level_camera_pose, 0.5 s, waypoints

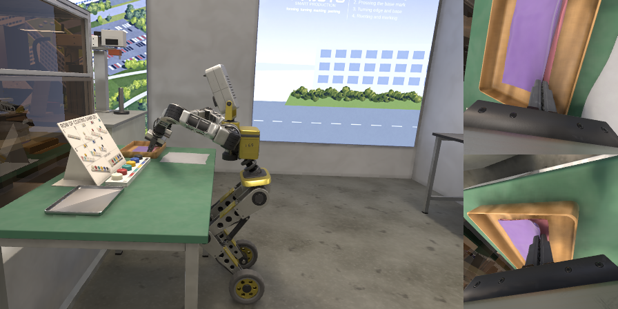R -479 425 2098, -41 86 -31, 90 44 4, 2. L -471 425 1891, -44 85 28, 89 45 5, 2. Base. Camera 460, 1 22 98, 100 -5 0
R380606774459586469590544504002 L382606723456585528589545505002 B500500500

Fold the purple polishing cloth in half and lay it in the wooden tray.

R381607775460586469590543504021 L383607723456585528589545504021
